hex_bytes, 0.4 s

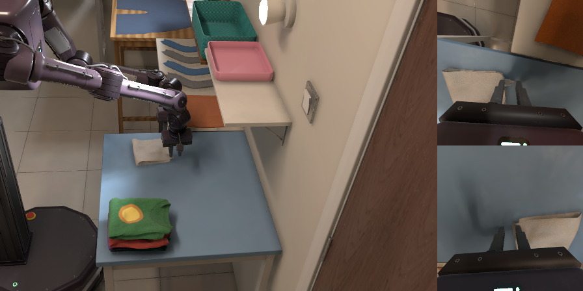R -62 1173 1375, -4 98 20, -97 1 -26, 24. L -93 1171 1484, 0 99 -14, 97 3 26, 24. Base. Camera 1203, 6 63 77, 100 -9 0

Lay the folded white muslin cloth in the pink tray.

83F7F36E685F7E281BC1C7FE80E7127AF7AD805C0F800800800
